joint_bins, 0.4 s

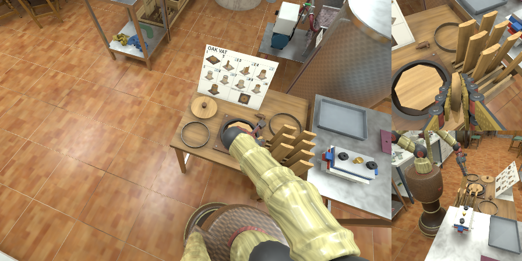R joints -43 -50 96 87 127 -48 99, 436 156 1024, 54 -30 -78, -34 -93 12, 14. Torso joints 294. Base. Camera 26 226 1764, 38 23 -90, 53 -85 0

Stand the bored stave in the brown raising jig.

116 173 127 80 148 84 169 1 128 128 128 128
